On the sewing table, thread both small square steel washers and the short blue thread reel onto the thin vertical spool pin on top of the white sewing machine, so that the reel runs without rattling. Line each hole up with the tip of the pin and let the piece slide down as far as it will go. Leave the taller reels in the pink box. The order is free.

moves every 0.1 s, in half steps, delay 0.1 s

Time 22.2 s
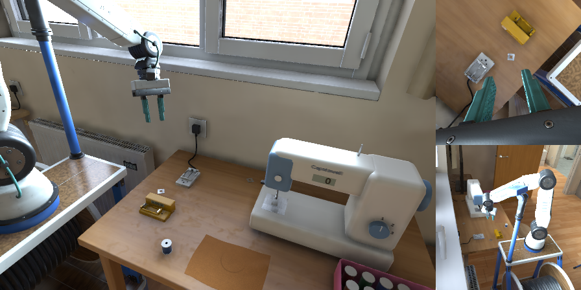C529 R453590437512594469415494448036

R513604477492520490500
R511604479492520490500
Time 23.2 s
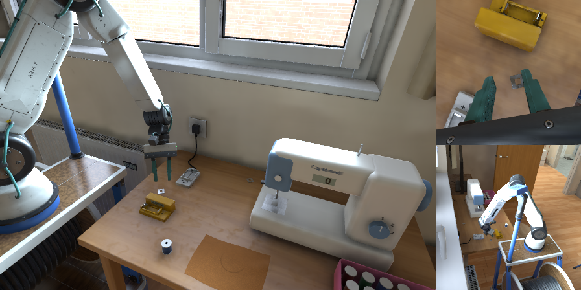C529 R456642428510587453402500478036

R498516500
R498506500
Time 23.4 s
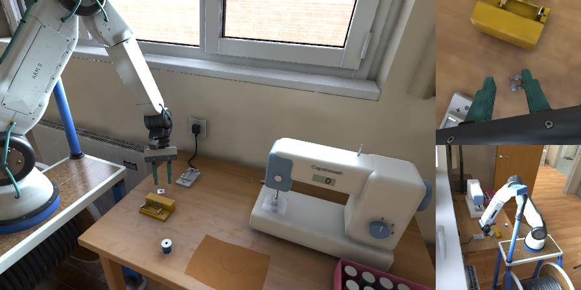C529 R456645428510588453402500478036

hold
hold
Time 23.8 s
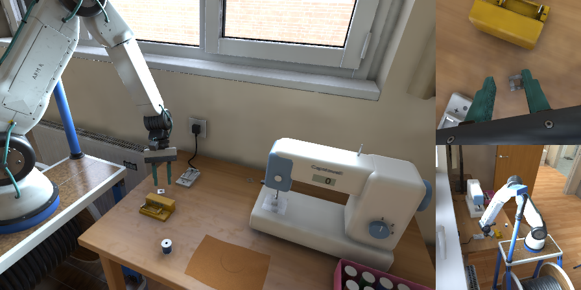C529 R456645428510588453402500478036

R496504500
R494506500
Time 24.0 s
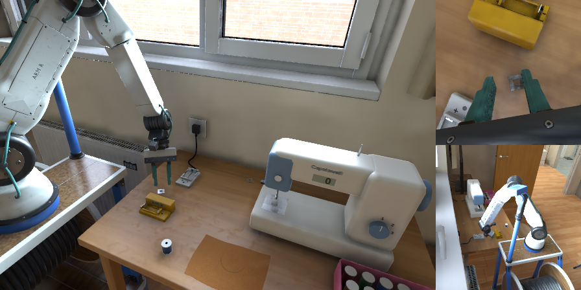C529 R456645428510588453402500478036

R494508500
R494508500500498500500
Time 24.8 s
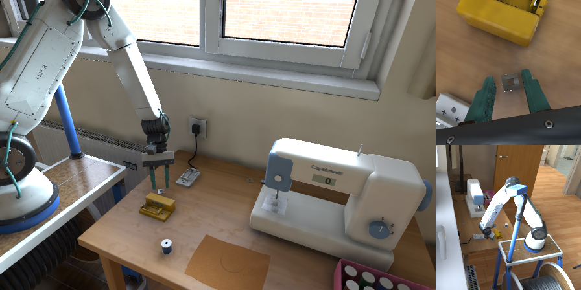C529 R454650428511588453403500477036

R500508500
R500510500
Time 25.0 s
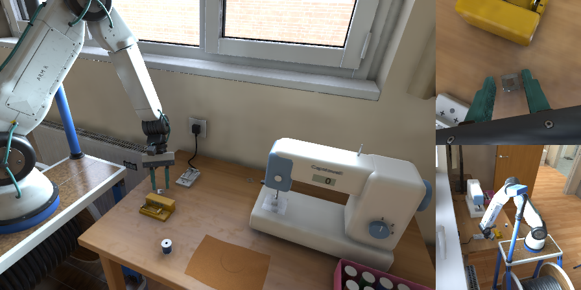C529 R454650428511588453403500477036

R500510500
R500510500
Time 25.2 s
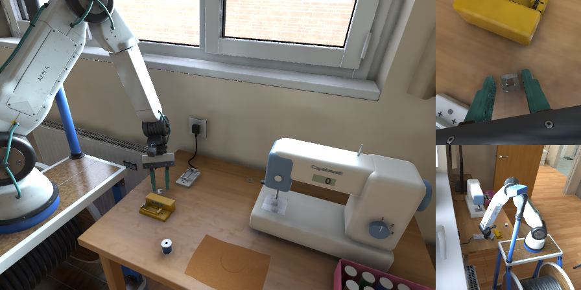C529 R454651428511588453403500477036

R500510500
R500510500
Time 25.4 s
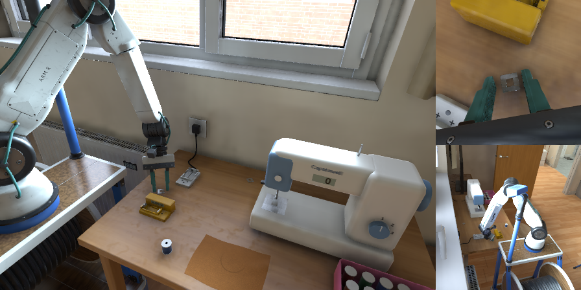C529 R454653428511588453403500477036

R500500500
hold
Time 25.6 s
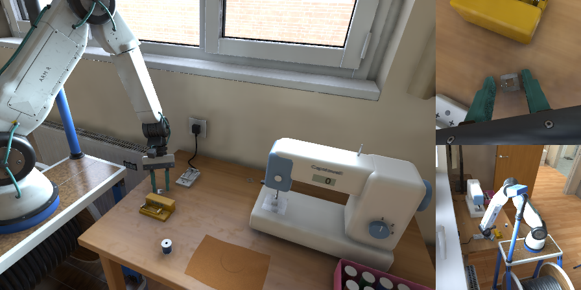C529 R454653428511587453403500477036

hold
hold
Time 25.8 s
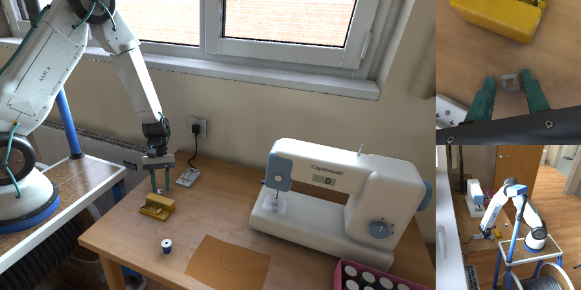C529 R454653428511588453403500477036

hold
hold
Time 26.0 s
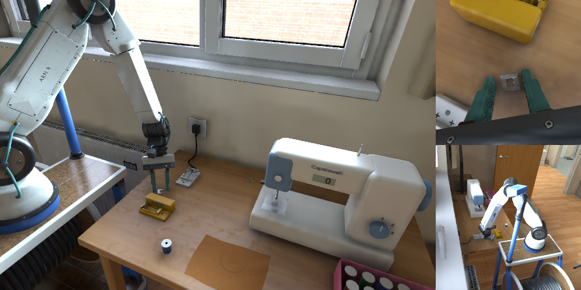C529 R454653428511588453403500477036

R500500500500500500464
hold
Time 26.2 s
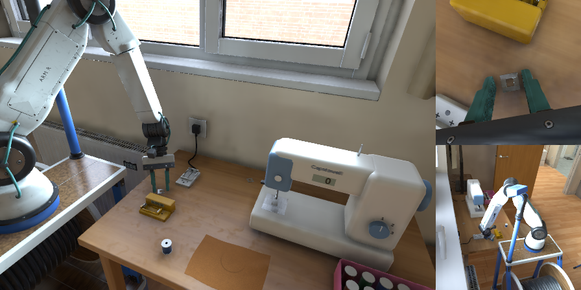C529 R454653428511588453403500477036

hold
hold
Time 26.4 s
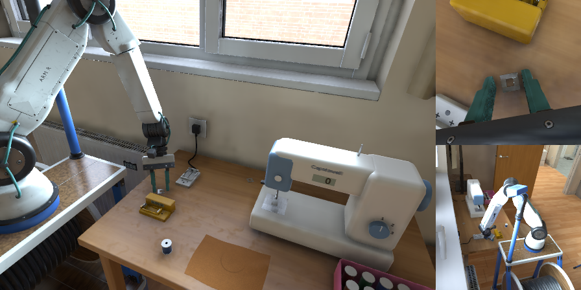C529 R454653428511588453403500477036

hold
hold
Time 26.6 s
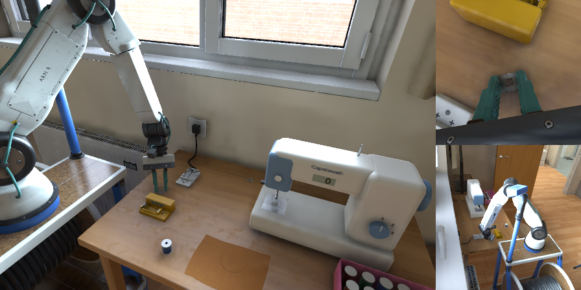C529 R454653428511588453403500477023

hold
hold
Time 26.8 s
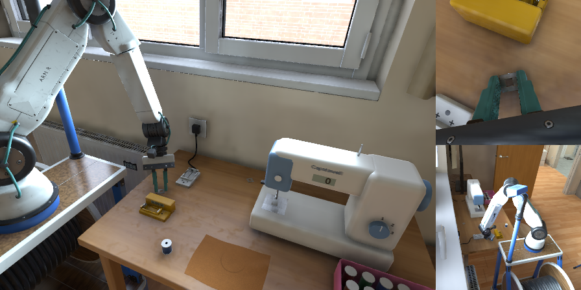C529 R454653428511588453403500477023

R508482500500492500500
R516462497500482500500
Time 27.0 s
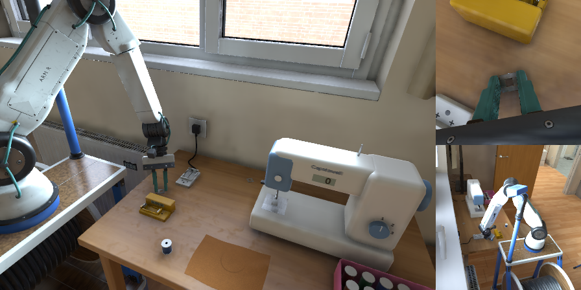C529 R454652428511588453403500476023

R530446492500476500500
R546438490498474500500
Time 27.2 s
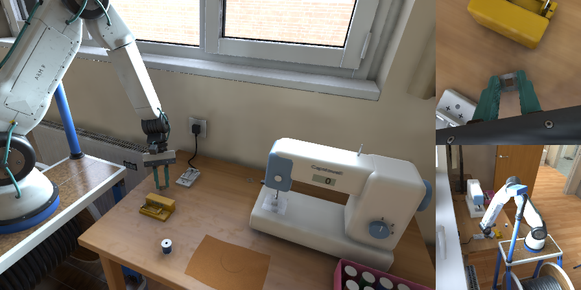C529 R457647428515588454405500468023

R563430487498472500500
R573424484500472498500
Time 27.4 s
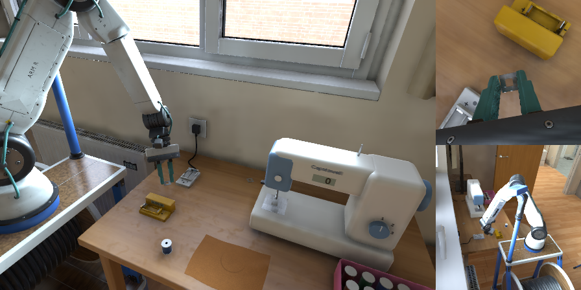C529 R463640427519588456409499459023

R579424482500472498500
R581426482500472500500
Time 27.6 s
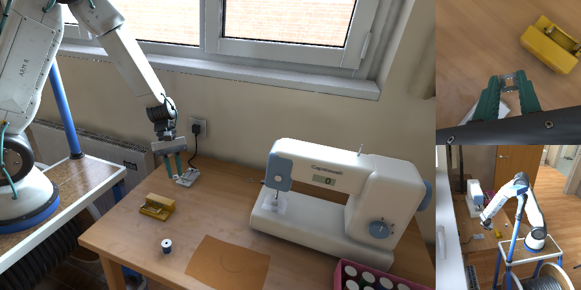C529 R471631425524588459414500449023

R583426482500472500500
R583428482498472498500
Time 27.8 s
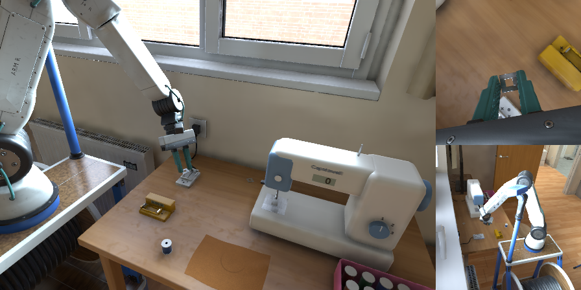C529 R480623423528588462420500440023

R583430482498472498500
R583430480500472500500
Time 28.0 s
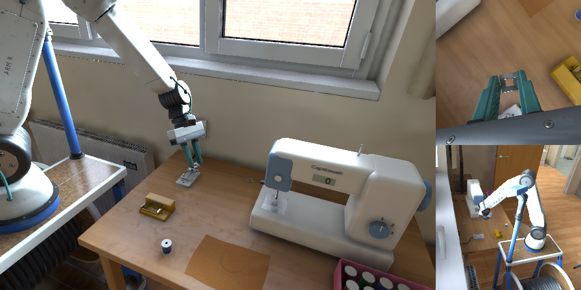C529 R490615421533588464427500432023

R583430480500472500500
R585430480500472498500
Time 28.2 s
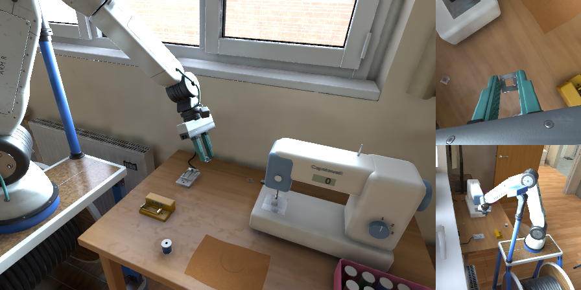C529 R499607418536588469435500424023

R585432480500472498500
R587434480500472498500
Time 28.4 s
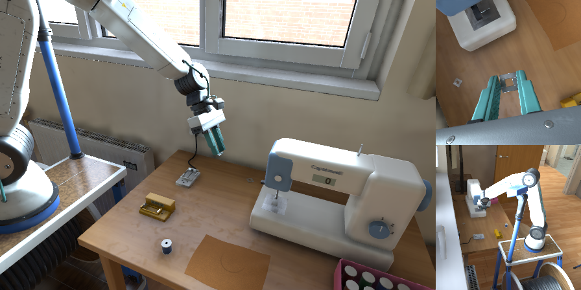C529 R508600416540588473443500418023

R587436480500472500500
R587438478500472500500
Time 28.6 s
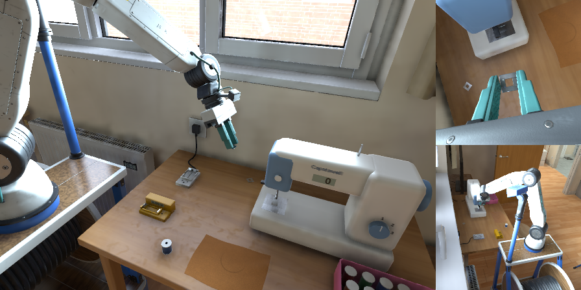C529 R518593414542588477452500412023

R591440475498472498500
R593446475498472498500
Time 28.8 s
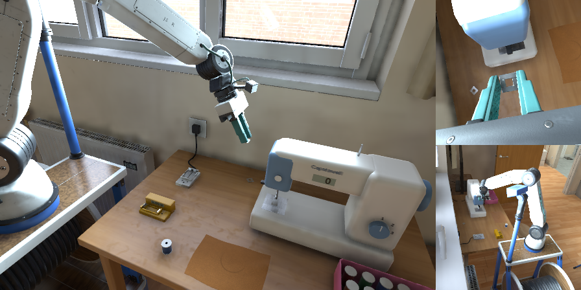C529 R525587412544588481460500408023

R593450473500472500500
R595452473500472500500
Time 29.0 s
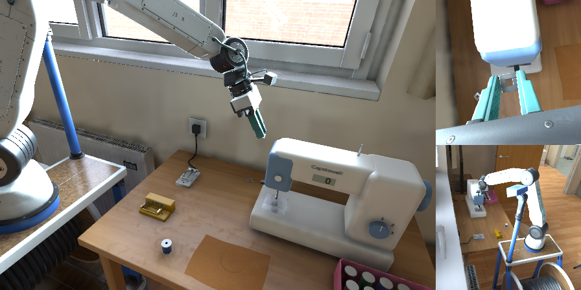C529 R538580408546588486472499404023

R597456471500472498500
R597462471500472498500
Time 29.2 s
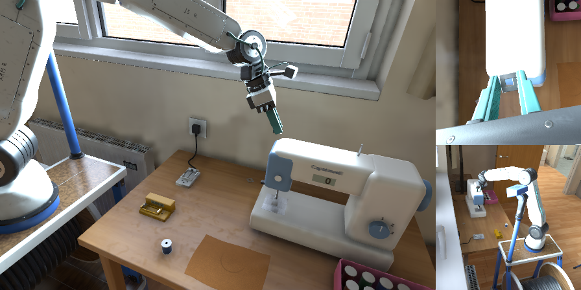C529 R549575405547588491483500401023

R599466469500472498500
R601470469500470500500
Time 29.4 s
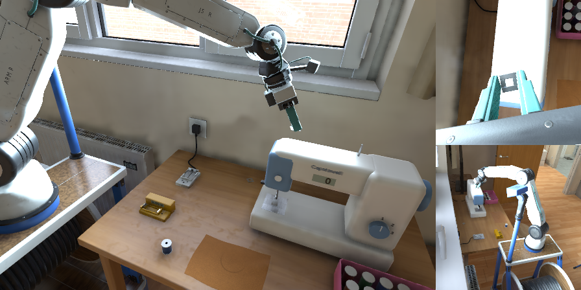C529 R560571402548588497493500400023

R600476467500470500500
R600482467500472498500
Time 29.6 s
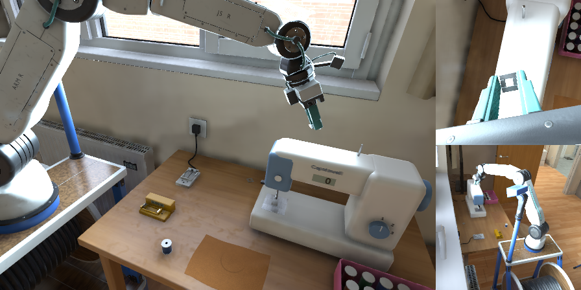C529 R571567398548588502505500400023

R595490469500472498500
R585494474500474498500
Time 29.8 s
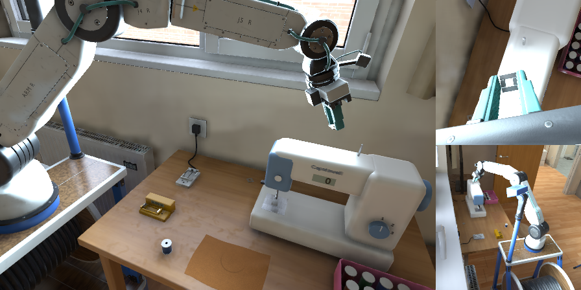C529 R582566394547588507516500401023

R569498476500484498500
R553502481
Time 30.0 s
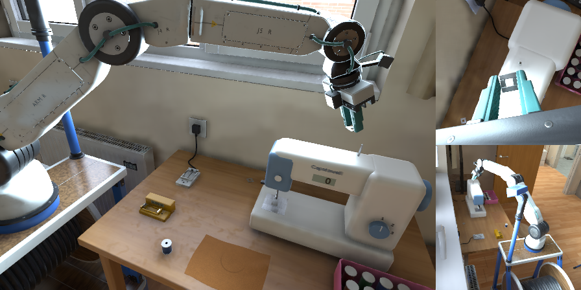C529 R591565392547588511525500403023

R535504488
R520506493
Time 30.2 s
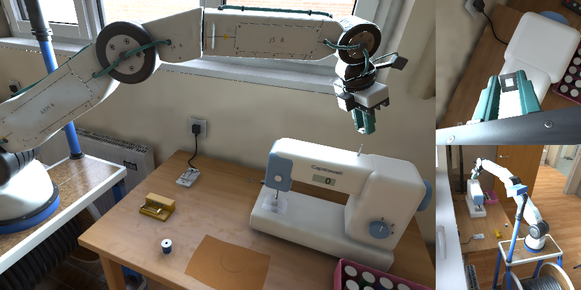C529 R596566390547588512526500403023

R508502498
hold
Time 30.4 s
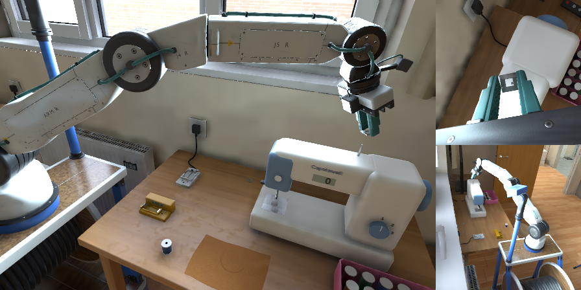C529 R598566389547588512525499403023

hold
R500500500
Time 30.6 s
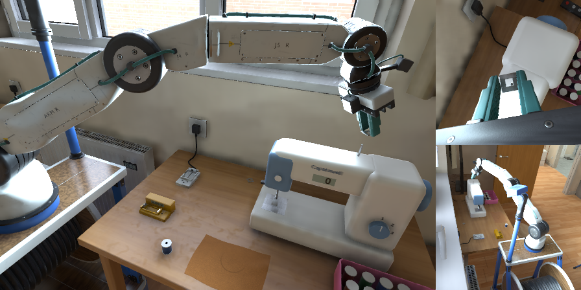C529 R598566389547587512525499403023

hold
R500502500
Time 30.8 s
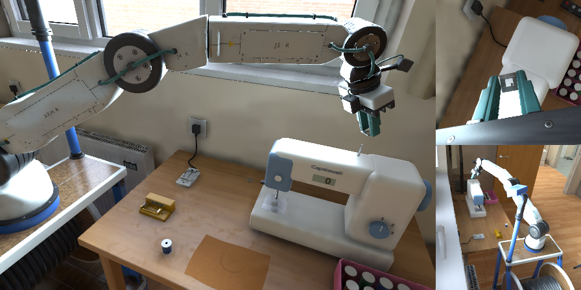C529 R598566389547587512525499403023

R498510500
R496518500
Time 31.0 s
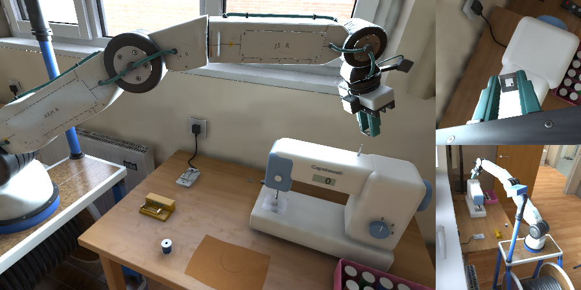C529 R598567389547587512525499403023

R494524498
R494528498
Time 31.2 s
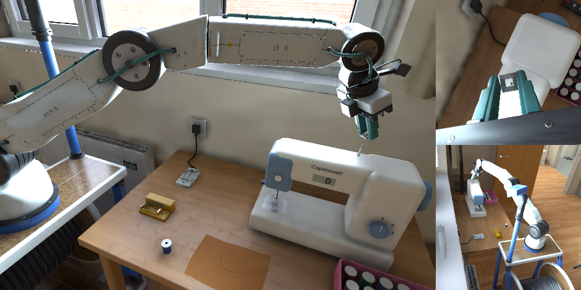C529 R597569389547587512525499403023

R498530500
R500532500
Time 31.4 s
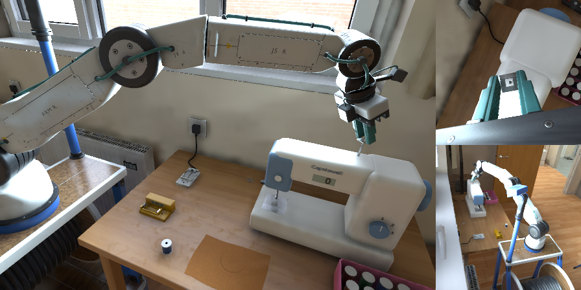C529 R597572389547587512525499403023

R500532500
R500530500
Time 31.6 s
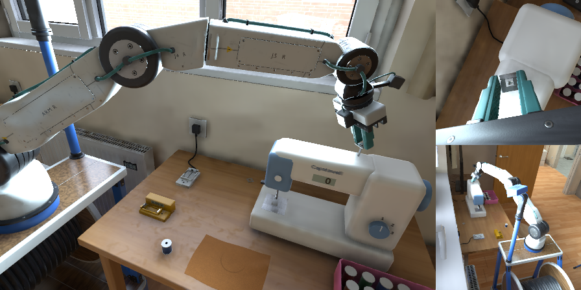C529 R597575389547587512525499403023

R500524500
R498520500
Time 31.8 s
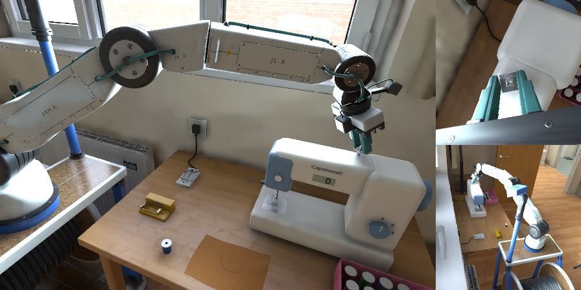C529 R597579389547588512525499403023

R500514500
R500510500
